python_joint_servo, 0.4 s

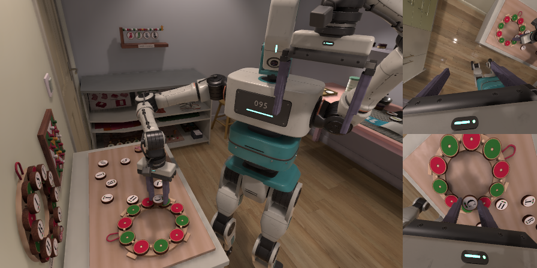R joints 71 49 -79 104 77 -90 38, 447 -227 86, 0 0 -100, 29 -96 0, 48. L joints 160 24 -130 74 -32 108 -144, 395 195 536, 0 0 -100, 0 -100 0, 128. Torso joints 395. Base. Camera 905 262 745, -72 -49 -49, -57 82 4
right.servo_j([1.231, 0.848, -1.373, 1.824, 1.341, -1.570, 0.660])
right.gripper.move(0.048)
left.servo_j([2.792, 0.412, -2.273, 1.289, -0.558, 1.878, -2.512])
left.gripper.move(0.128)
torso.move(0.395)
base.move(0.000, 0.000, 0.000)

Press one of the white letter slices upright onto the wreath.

right.servo_j([1.243, 0.583, -1.384, 1.700, 1.302, -1.600, 0.720])
right.gripper.move(0.038)
left.servo_j([2.792, 0.412, -2.273, 1.289, -0.558, 1.878, -2.511])
